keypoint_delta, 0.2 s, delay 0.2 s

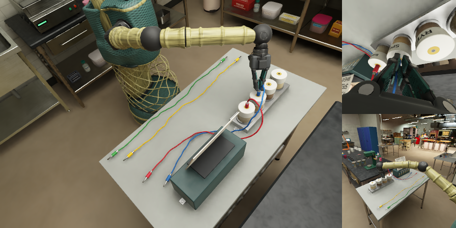R 292 811 733, -3 87 -48, 100 2 -2, 7. Camera 968, -12 79 60, 99 15 0

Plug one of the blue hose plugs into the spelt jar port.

R500498497507503503493502503
